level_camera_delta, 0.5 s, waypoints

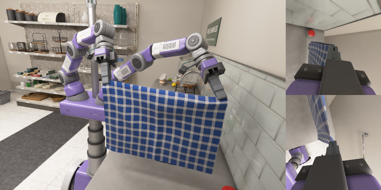R -136 165 601, 13 86 -50, -25 -46 -85, 3. L 271 165 489, 27 71 -65, -31 -58 -75, 2. Camera 584, 2 34 94, 100 -5 0

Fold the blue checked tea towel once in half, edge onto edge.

R503494514500500500499 L505495522500500500499
